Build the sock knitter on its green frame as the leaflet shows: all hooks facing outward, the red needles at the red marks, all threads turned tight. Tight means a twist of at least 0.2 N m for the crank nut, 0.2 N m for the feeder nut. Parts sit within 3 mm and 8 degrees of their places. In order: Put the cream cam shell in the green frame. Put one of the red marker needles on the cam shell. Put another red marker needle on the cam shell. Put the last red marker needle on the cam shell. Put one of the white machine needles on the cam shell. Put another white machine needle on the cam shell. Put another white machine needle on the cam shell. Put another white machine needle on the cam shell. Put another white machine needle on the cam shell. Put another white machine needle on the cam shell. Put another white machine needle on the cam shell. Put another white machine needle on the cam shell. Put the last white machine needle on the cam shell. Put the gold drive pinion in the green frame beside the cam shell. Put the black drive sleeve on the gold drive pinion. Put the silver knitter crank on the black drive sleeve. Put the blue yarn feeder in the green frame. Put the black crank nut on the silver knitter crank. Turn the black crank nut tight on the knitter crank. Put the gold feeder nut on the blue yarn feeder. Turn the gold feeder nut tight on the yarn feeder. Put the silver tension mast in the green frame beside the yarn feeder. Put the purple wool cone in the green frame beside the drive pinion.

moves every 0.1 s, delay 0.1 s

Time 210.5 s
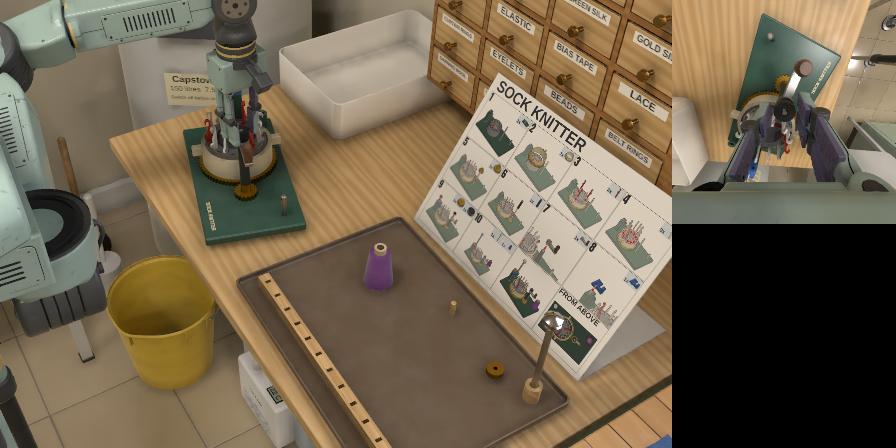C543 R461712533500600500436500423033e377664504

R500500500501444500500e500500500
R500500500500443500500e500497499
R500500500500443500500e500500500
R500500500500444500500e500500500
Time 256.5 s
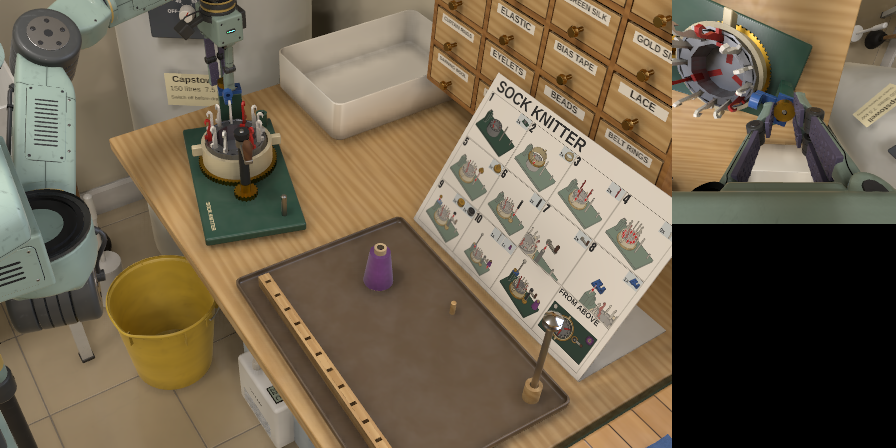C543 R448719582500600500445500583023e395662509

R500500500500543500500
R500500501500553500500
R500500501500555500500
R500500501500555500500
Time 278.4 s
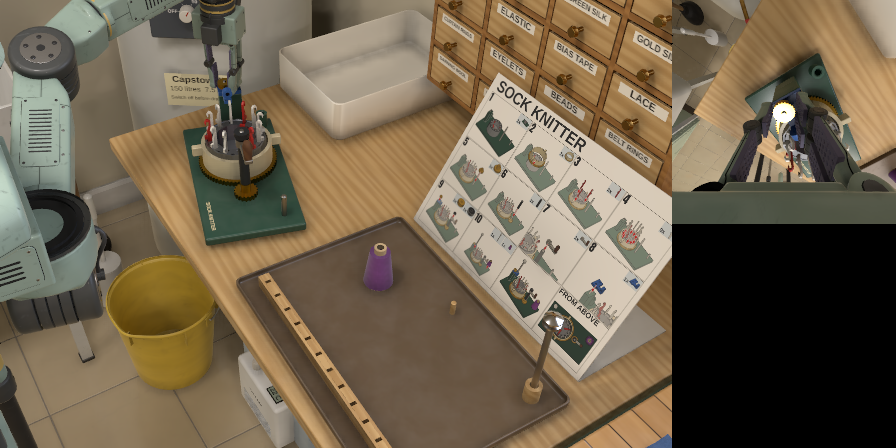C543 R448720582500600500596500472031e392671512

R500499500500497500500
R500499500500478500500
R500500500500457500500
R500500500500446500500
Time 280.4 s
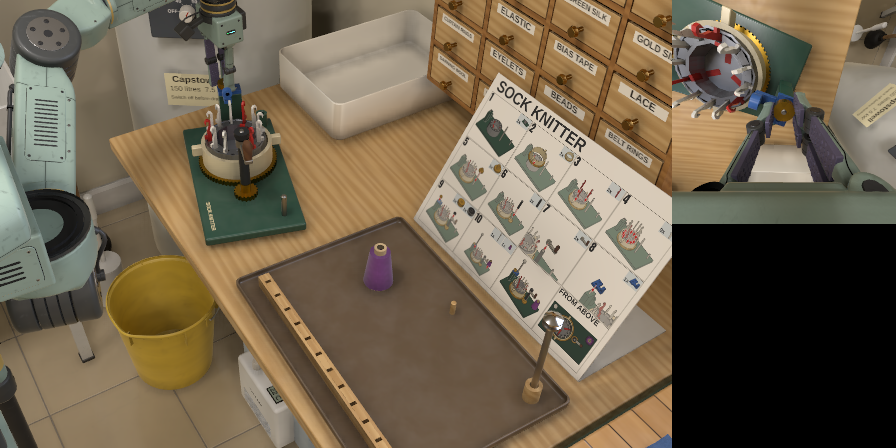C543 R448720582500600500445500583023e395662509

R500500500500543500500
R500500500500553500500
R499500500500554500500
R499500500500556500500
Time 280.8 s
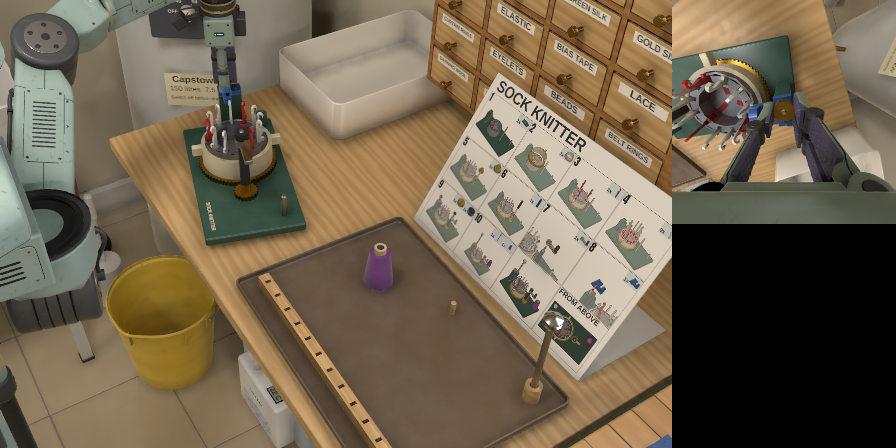C543 R448720582500600500512500599023e394665510

R500500500500556500500
R500500500500554500500
R500500501500555500500
R500500501500555500500
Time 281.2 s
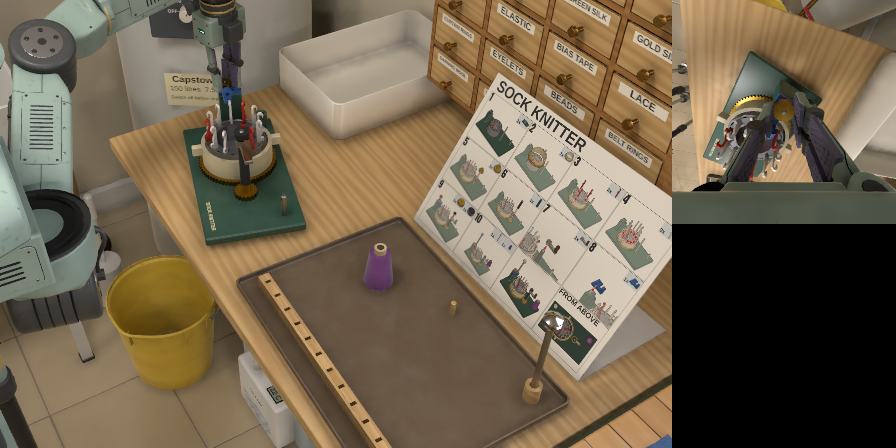C543 R448720582500600500581500558023e393668511

R500500501500555500500
R500500501500555500500
R500500501500551500500
R500500501500533500500
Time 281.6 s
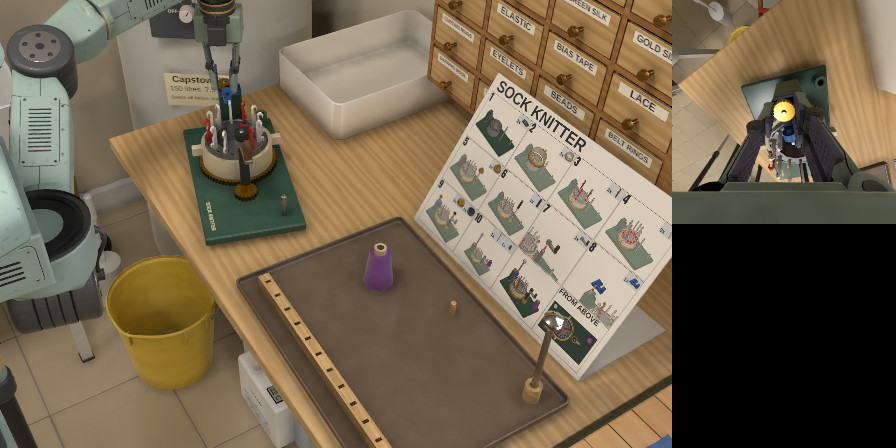C543 R448720582500600500598500483023e392670512

R501500501500512500500
hold
hold
R501500501500500500510
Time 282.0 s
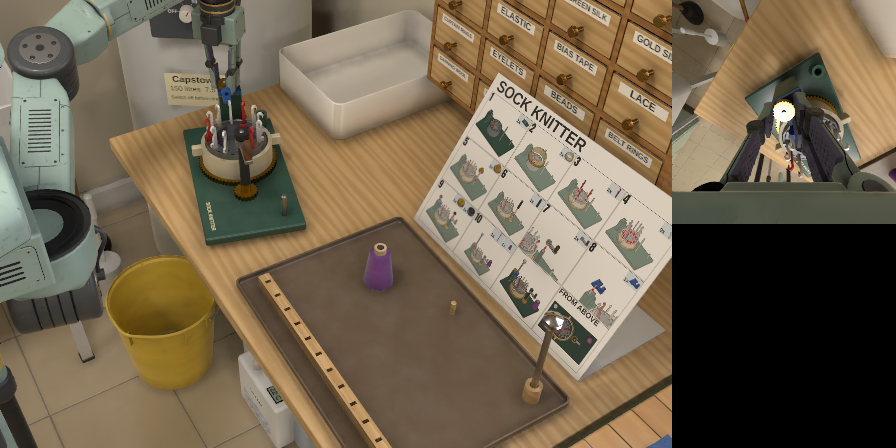C543 R448720582500600500596500472023e392671512

R501500501500500500508
hold
hold
R500500500500497500500
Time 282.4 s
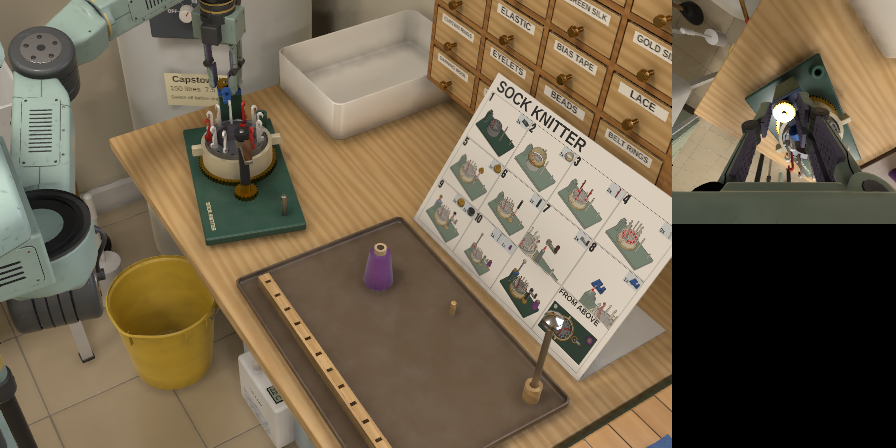C543 R448720582500600500596500472031e392671512

R500500500500478500500
R500500500500456500500
R500500500500445500500
R500500500500445500500
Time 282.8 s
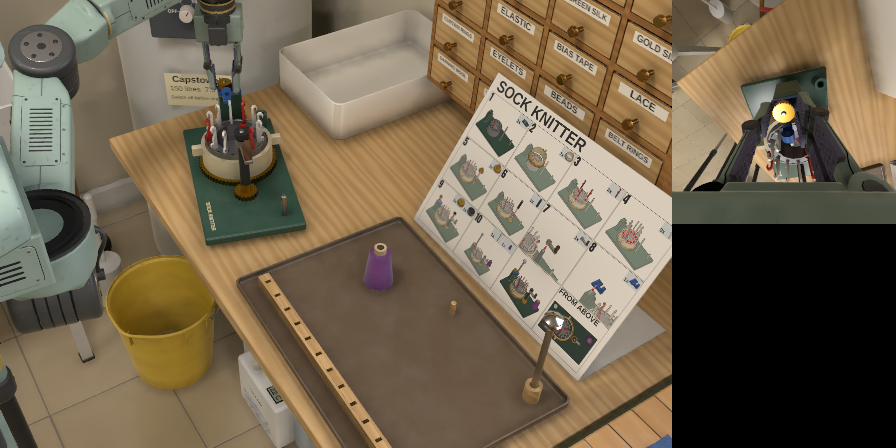C543 R448720582500600500597500525031e393669511

R500500500500445500500
R500500500500445500500
R500500500500445500500
R500500499500445500500
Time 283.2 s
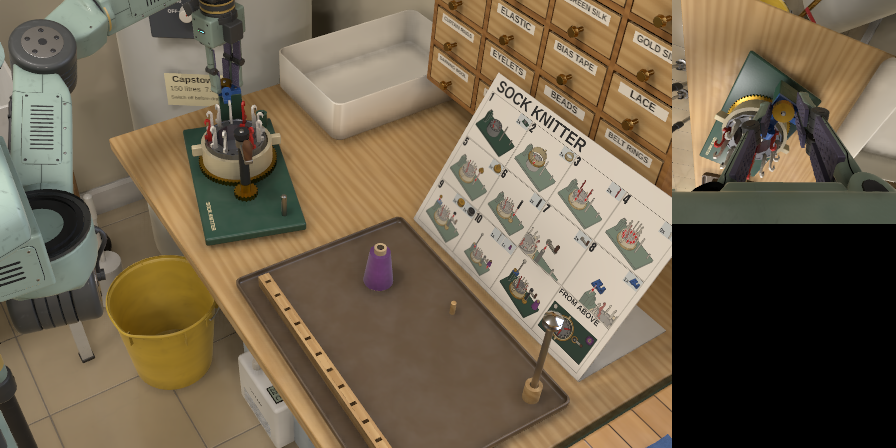C543 R448720582500600500548500588031e393666511

R500500500500445500500
R500499500500445500500
R500499500500445500500
R500500500500449500469
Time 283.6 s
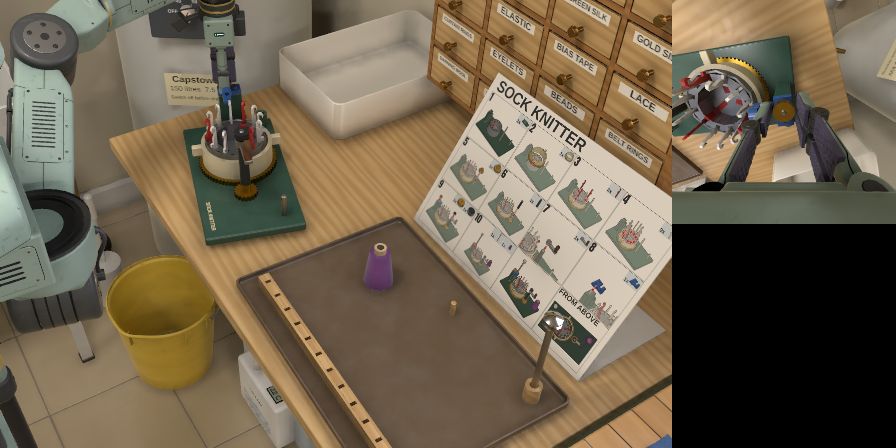C543 R448720582500600500469500595031e394663509

R500500500500467500500
R500500500500488500500
hold
hold
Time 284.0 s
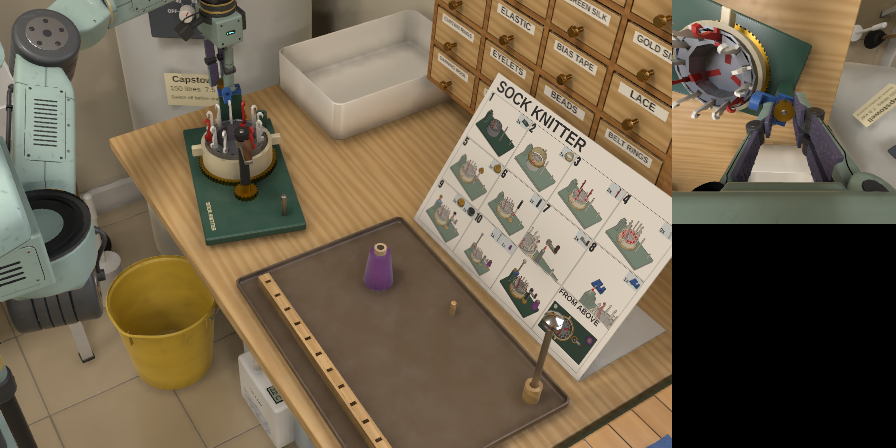C543 R448720582500600500443500582024e395662509

hold
R500500500500504500500
R500500500500522500500
R500500500500541500500
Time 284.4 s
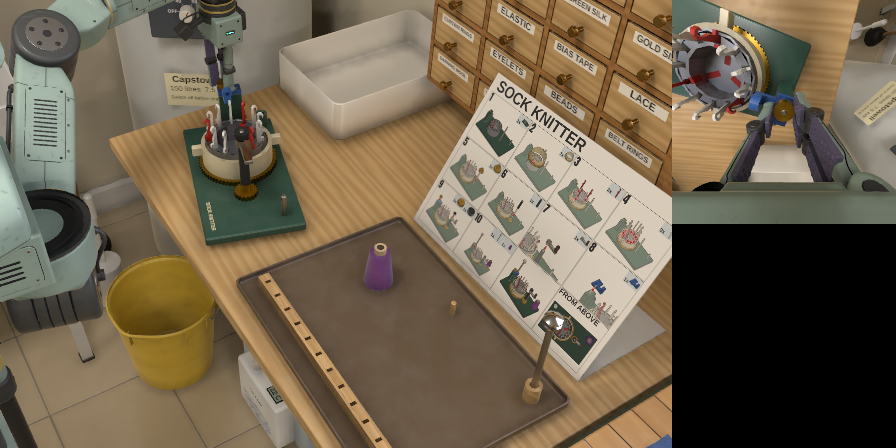C543 R448720582500600500455500589023e394663509

R500500500500551500500
R500500500500553500500
R500500500500554500500
R500500500500553500500
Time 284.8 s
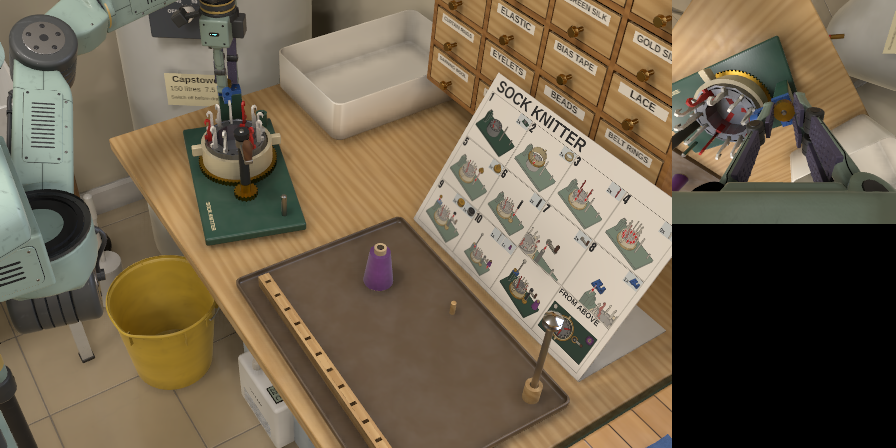C543 R448720582500600500530500596023e393665510

R500500500500553500500
R500500500500553500500
R500500500500554500500
R500500501500555500500
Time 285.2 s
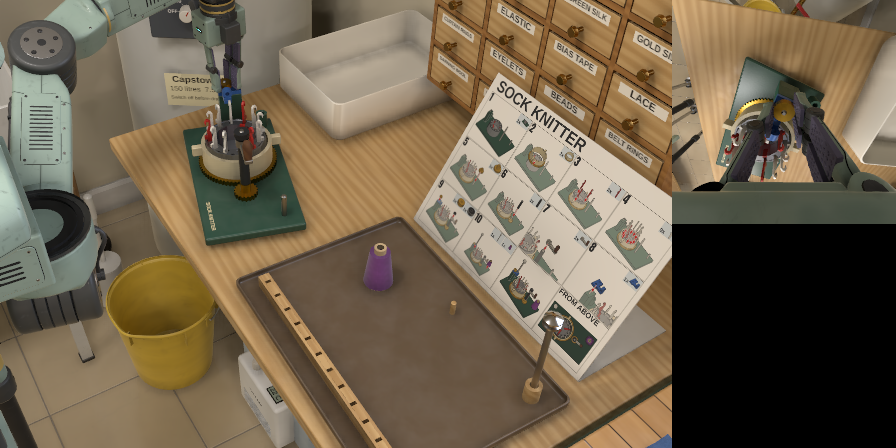C543 R448720582500600500583500556023e393668511

R501499501500554500500
R501499500500552500500
R501499499500533500500
hold
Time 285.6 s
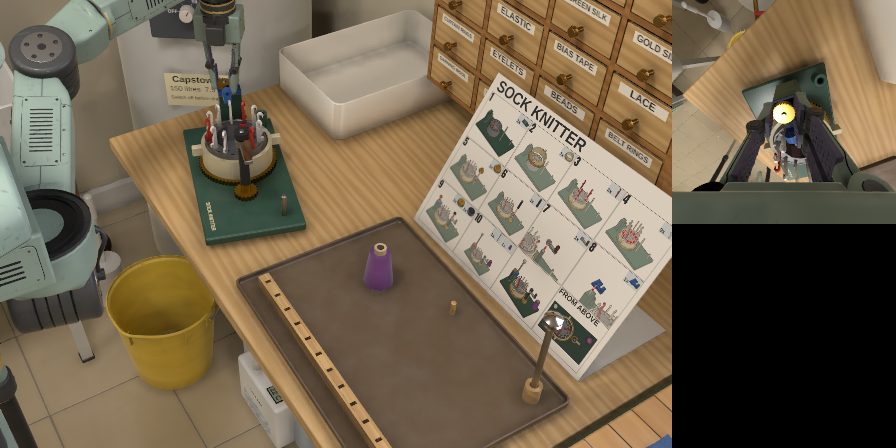C543 R448720582500600500599500484024e392670512

hold
hold
hold
R501499500500502499500
R501499500500504499500
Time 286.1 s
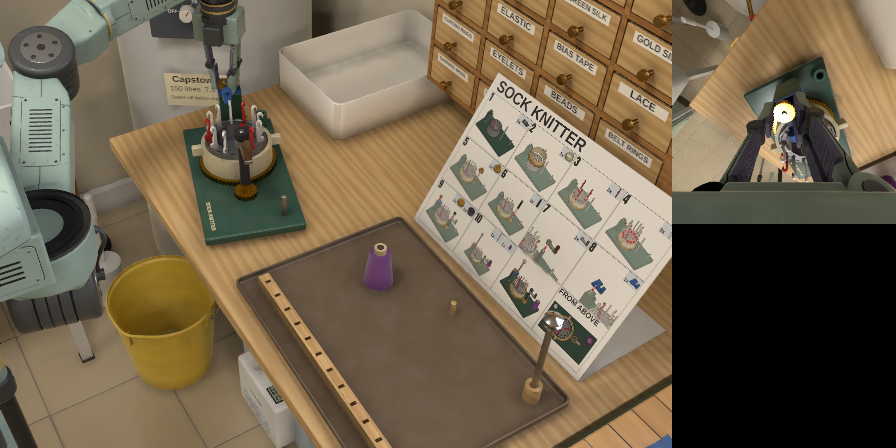C543 R448720582500600500598500480023e392670512

hold
R501499500500502500500
hold
hold
R501499500500501500510
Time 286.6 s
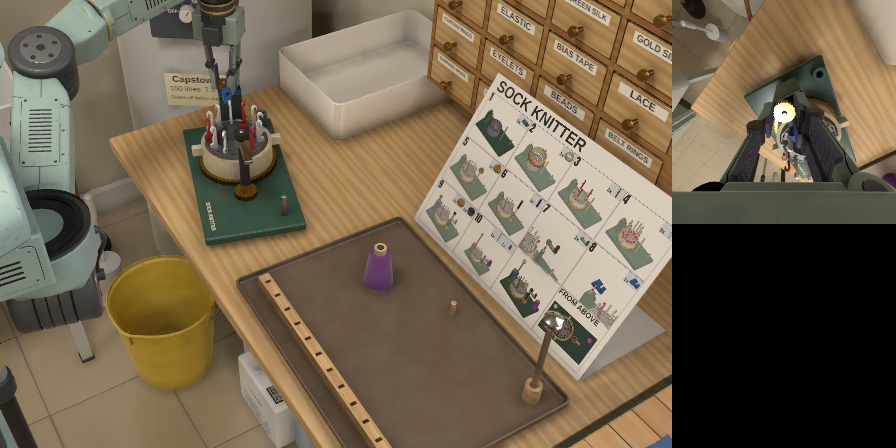C543 R448720582500600500598500478023e392671512

R501499500500501500509
hold
hold
hold
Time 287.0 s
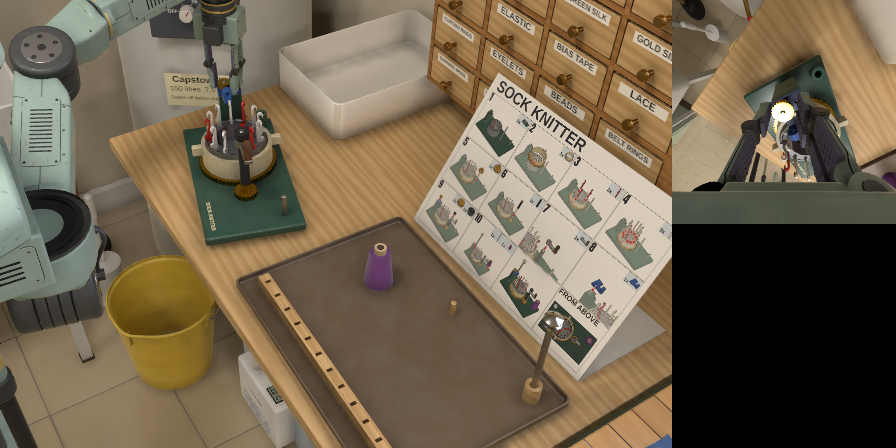C543 R448720582500600500597500477032e393670512

hold
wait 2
R500491500
R501480499
R505466494500499500500
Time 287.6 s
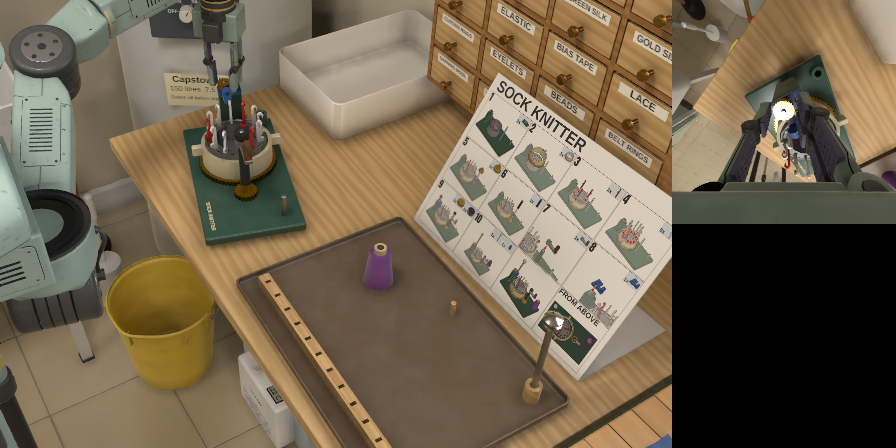C543 R448716582500600500597500477032e393669511

R509456488
R517454478499498500500
R524461469498498500510
R532470461498497501500
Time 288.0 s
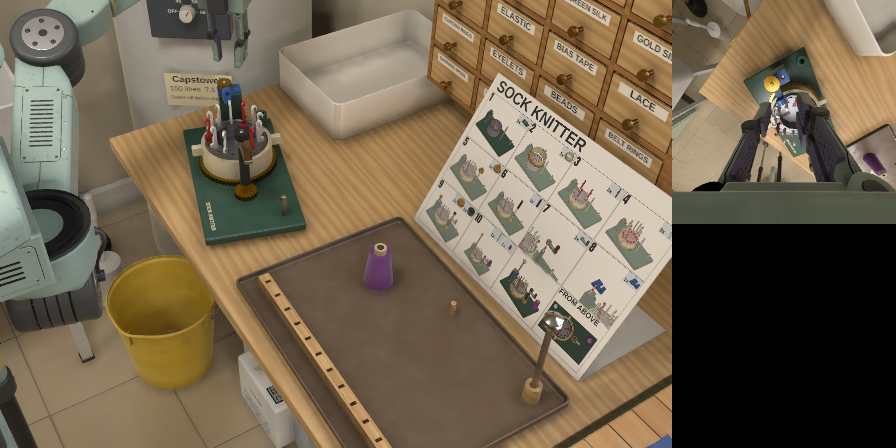C543 R455698573500600499598500480032e397660508

R536480456498496501500e507496499
R538488452497496500500e506502502
R540494451497496500500
R541498449497496500500
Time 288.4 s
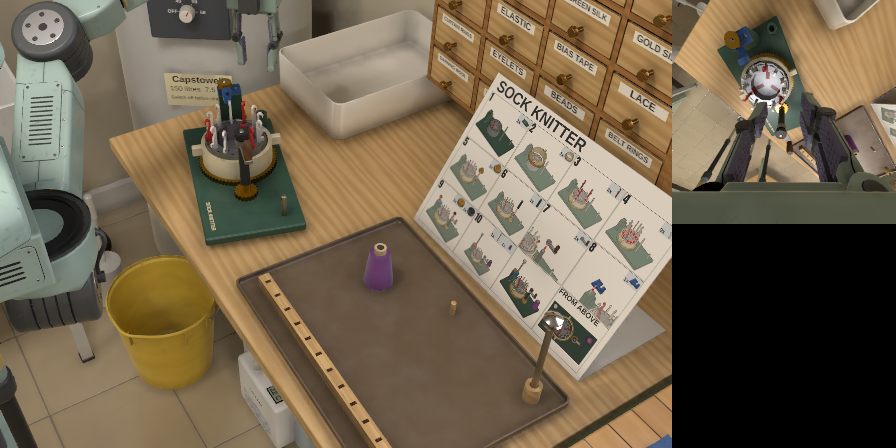C543 R472692553499600496599500485042e400657508

R540500450497496500500
R539501451497496500500
R541501449497496500500
R541501449497496500500
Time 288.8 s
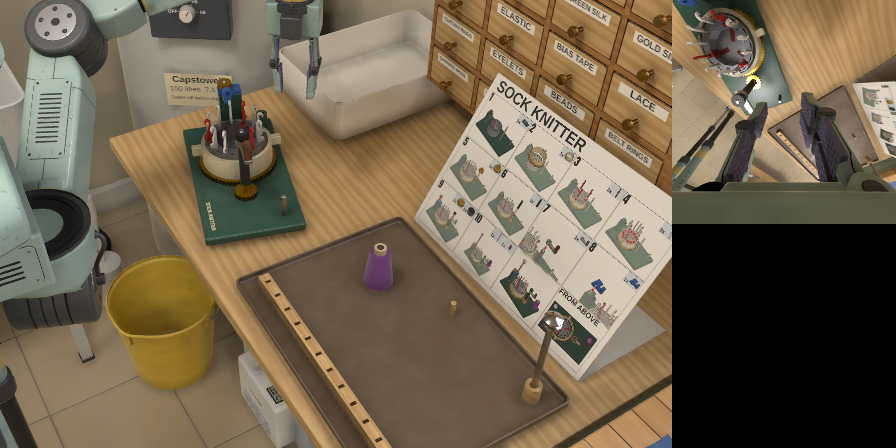C543 R489692532499600493600500491042e407655507

R541501450497496500500e528503501
R540501450497496500500e531508503
R540501451497496500500e532505500
R540500450497496499500
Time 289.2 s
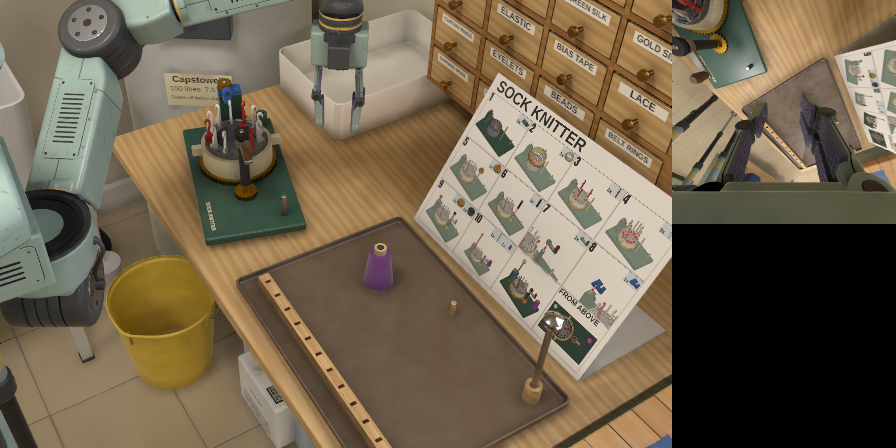C543 R506692510499599489600501497042e421656507

R540500449497496499500
R540501449497496499500e540508495
R540501451498496500500e542510493
R540501451498496500500e541504487
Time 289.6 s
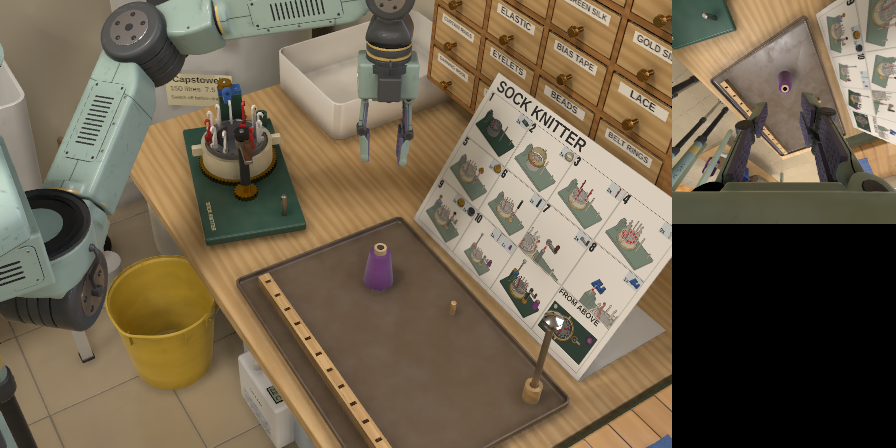C543 R524692489500599486600501503042e437657504

R541500449497496499500
R541500449497496499500
R540501450498496499500
R539501451498496499500
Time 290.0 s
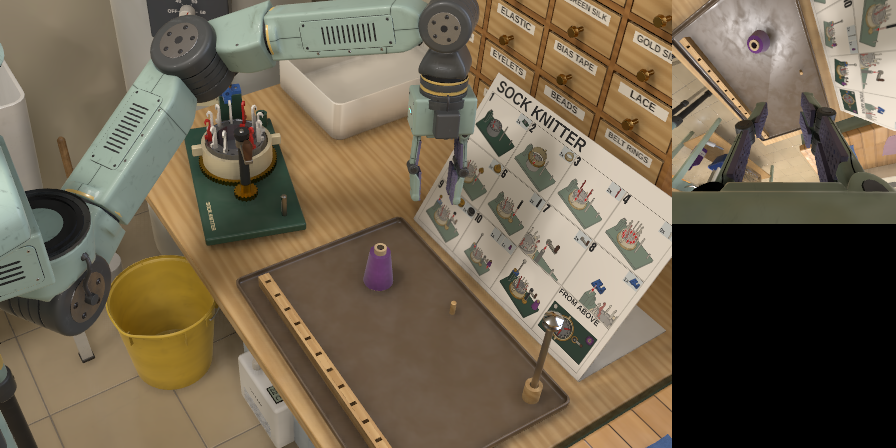C543 R541692467501598482600501509042e456657495

R540501451498496499500
R541501450498496499500
R541501449497496499500
R540501450497496498500
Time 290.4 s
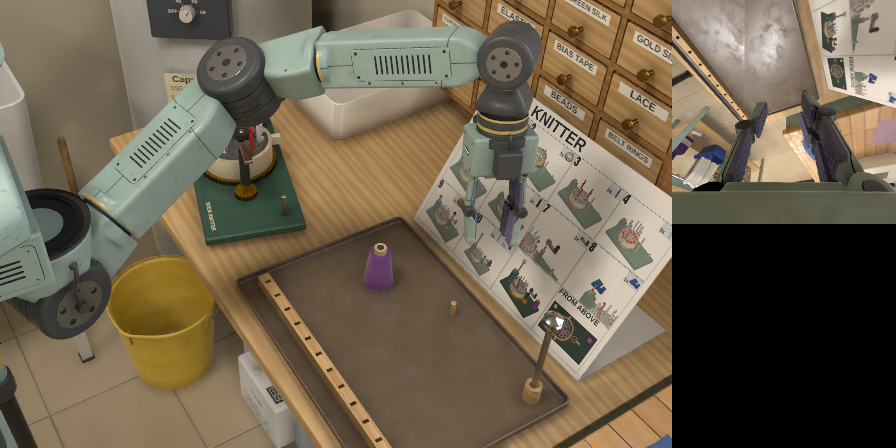C543 R558693445502598479599501515042e473658480

R539503453498496498500
R533509460499496499500
R526515469499497499500
R515515483
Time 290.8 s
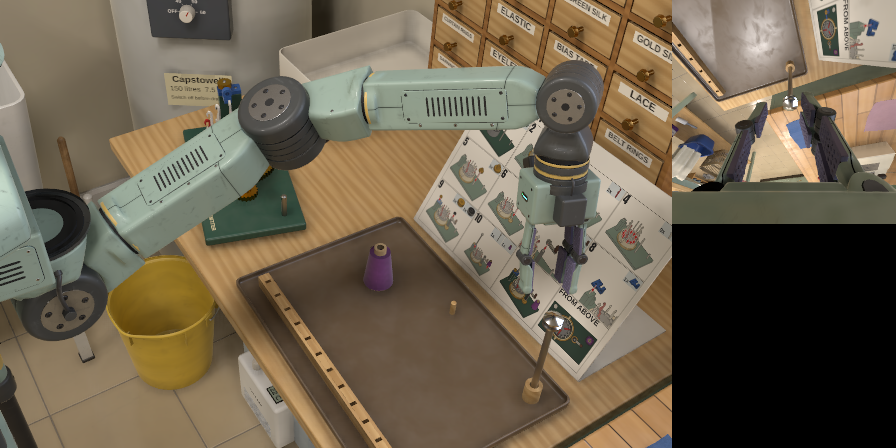C543 R572696428503597477598501520042e486662463

R508512493
R503507499
R501503500
hold
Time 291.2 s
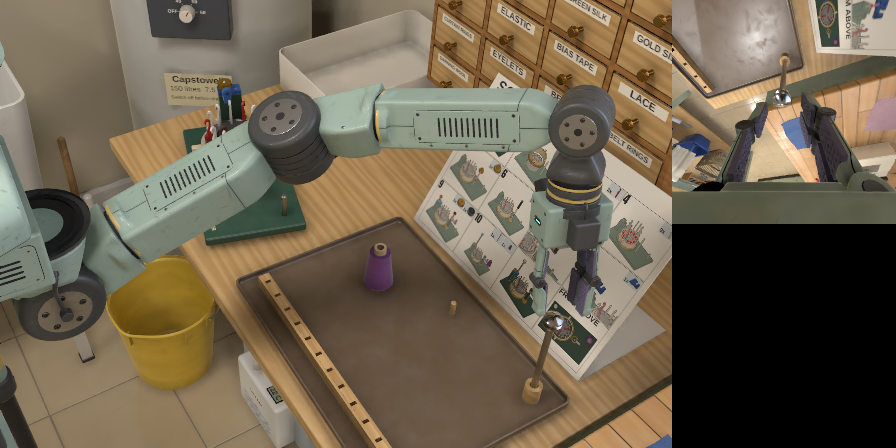C543 R574700426504597477598500520042e487664462

hold
R499504499
R498509498
R498515498
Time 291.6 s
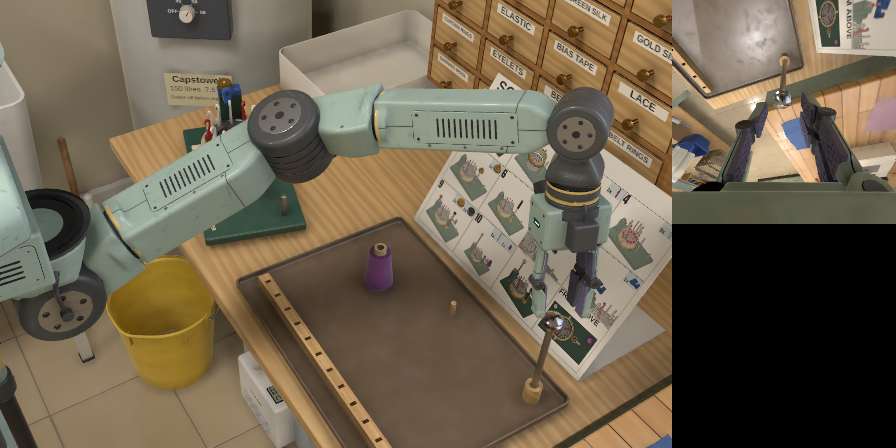C543 R574701425505597477598500520042e487664463

R499518498
R500515499
R500510499
hold
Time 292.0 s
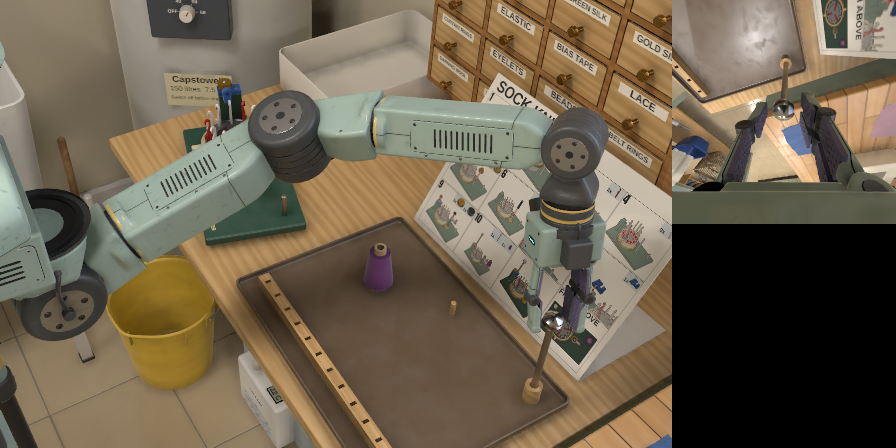C543 R574707425505597477598500520042e487666466

hold
hold
R500500500500500500460
R500500500500500500460
R500500500500500500460
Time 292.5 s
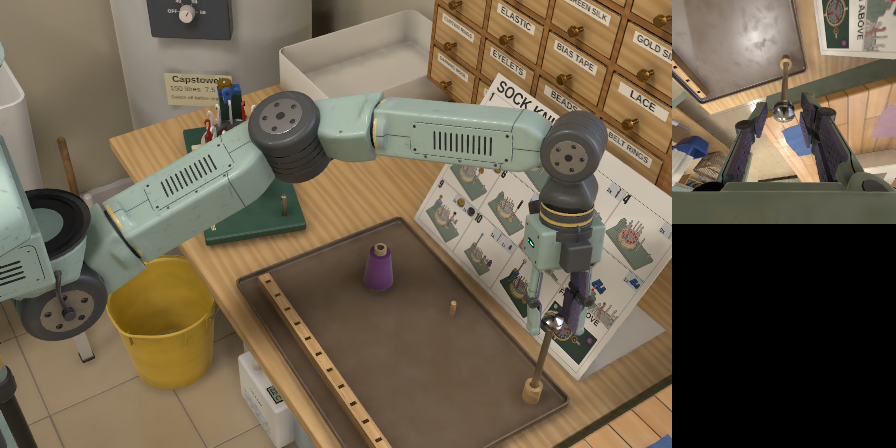C543 R574708425505597477598500520038e487667466

hold
hold
hold
hold
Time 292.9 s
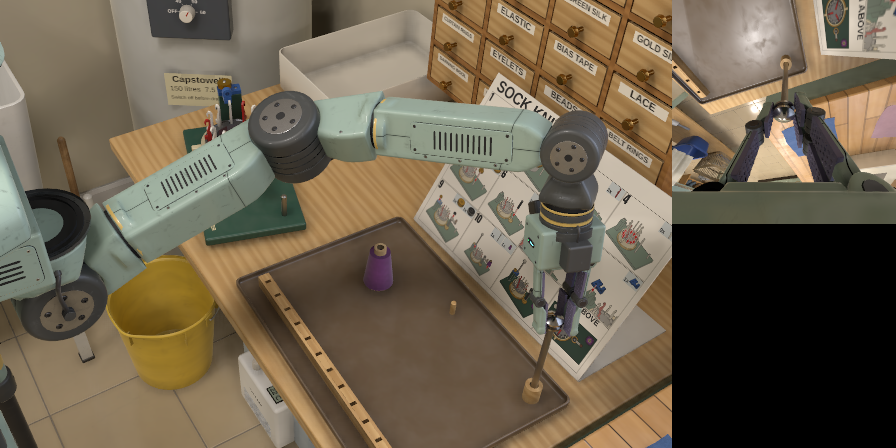C543 R574708425505597477598500520025e487667466

hold
hold
hold
R500491500
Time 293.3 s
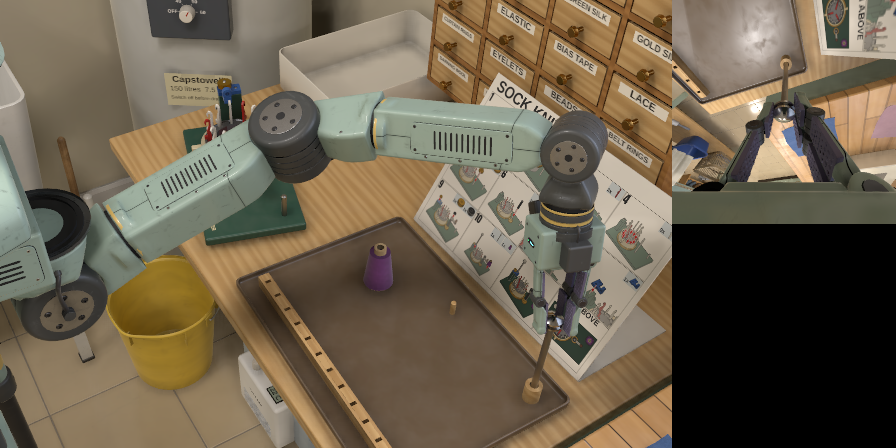C543 R574708425505597477598500520024e487667466

R499481501
R498465503500499500500
R495455507500497500500
R490451514500495500500
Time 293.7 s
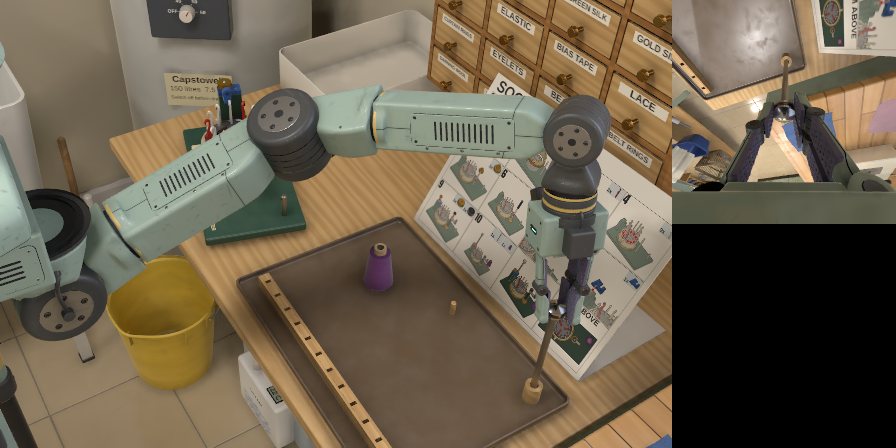C543 R573697426505597476598500521024e486661462

R484454522500493500500
R478463534500490500500
R473474542500488500500e473489535
R469483546499486501500e469496542
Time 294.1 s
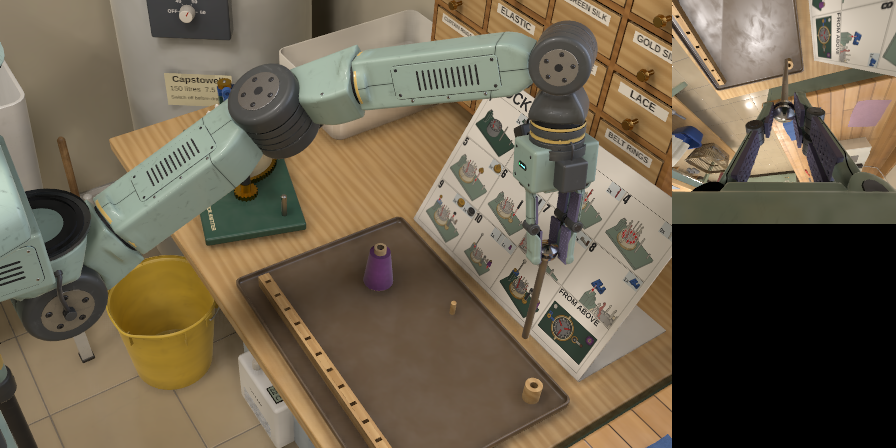C543 R566680437509597477594499533024e477653471

R467490549499485501500e463497544
R466496551499484501500e462503544
R466500551499484501500e462507541
R466502553499484501500e459505537
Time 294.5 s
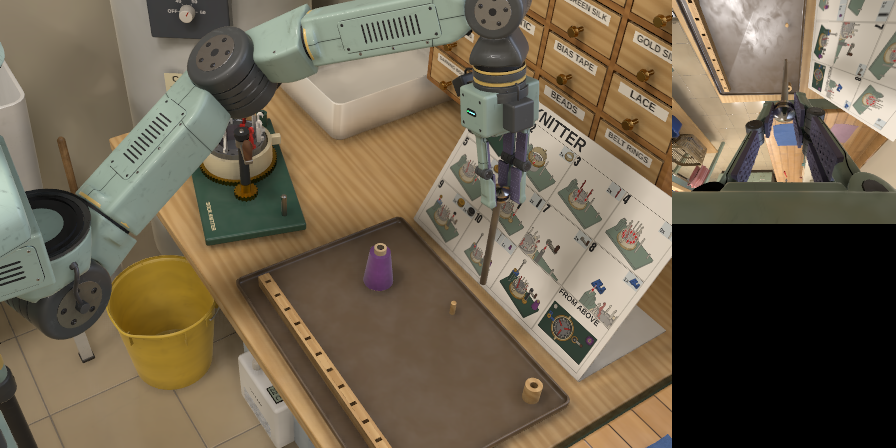C543 R551676458513597479584500554024e460654489

R465502552499485501500e457502531
R465502551500484501500
R467503550500484501500
R467503551500484500500
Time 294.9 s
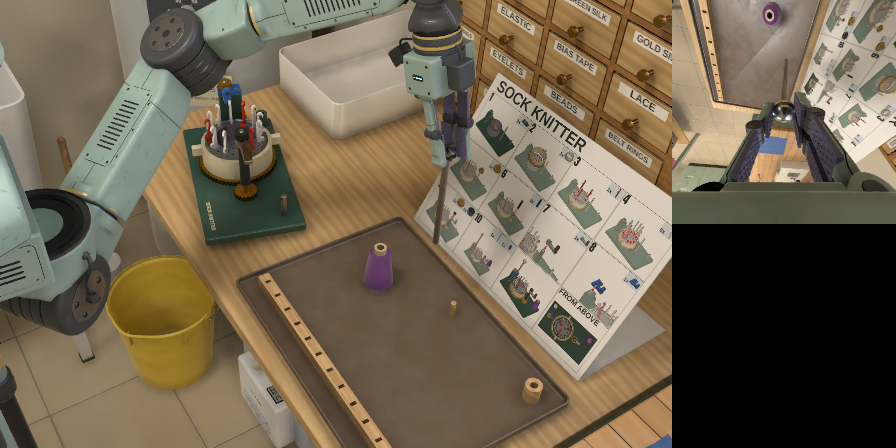C543 R537677479518597482569501572024e441654501

R466503552499485500500
R465502551499485501500
R465503551500484501500
R466503551500484500500e465505509
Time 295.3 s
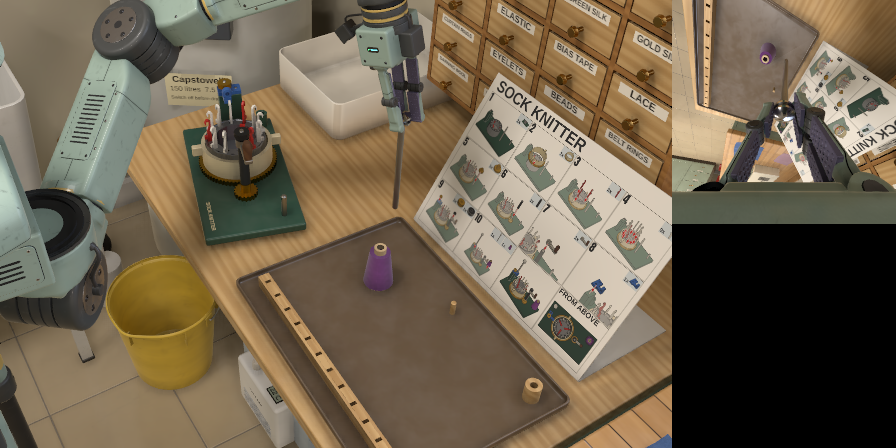C543 R522678501521597485551502586024e424655506

R466502552500484500500e468506507
R466502551500484500500
R466502551500484501500
R466502550500485500500
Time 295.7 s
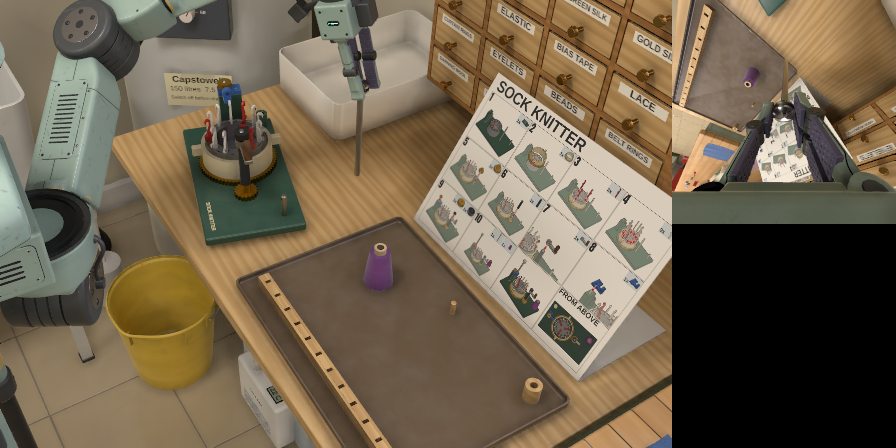C543 R507679523525596491529502596024e411657508

R466503551500485500500
R466503551500484500500
R466502551500484500500
R466502550500484500500
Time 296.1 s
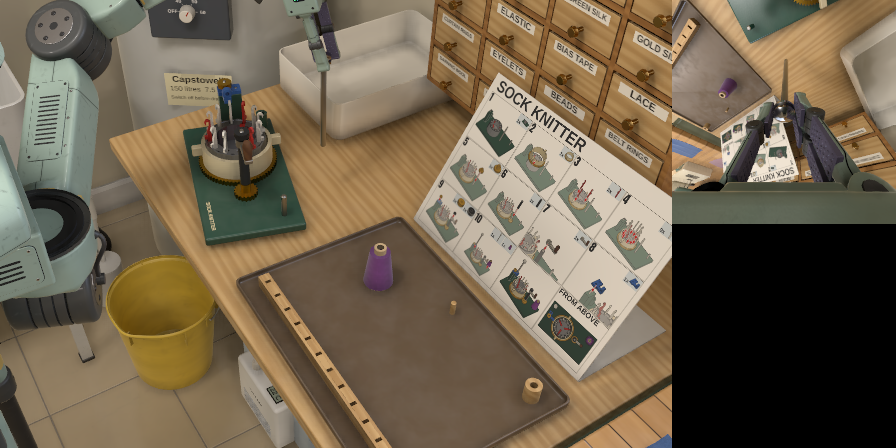C543 R492680545526596496506503600024e403658508

R465503551500484500500
R466503551500484500500
R467503551501484500500
R468507548501485500500
